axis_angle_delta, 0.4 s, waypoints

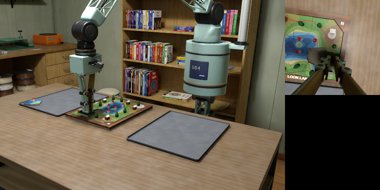R 941 -202 859, 0 0 -100, 100 -2 0, 14. Camera 1838 663 1298, -81 -51 -29, -54 84 2

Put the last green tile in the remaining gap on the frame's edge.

position: 0.0 0.0 -0.2; rotation: 0.73 0.15 -0.66 0.1; gripper: 0.0
